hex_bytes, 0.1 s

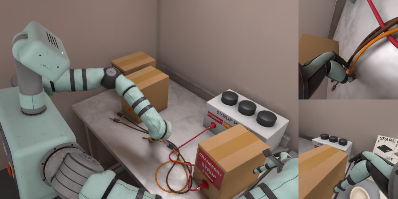R 358 620 499, -38 81 45, 78 1 63, 54, tips 13 -5 105, 13 85 105, 6 37 62. L 10 813 796, -41 90 13, -31 0 -95, 8, tips 13 -25 105, 13 -54 106, 5 -37 63. Base. Camera 828, 0 60 80, 100 0 0

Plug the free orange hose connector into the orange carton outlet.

800800800800800800573800800800800800800800800800800800800800800800FFF80080080080081C800800800800800800800
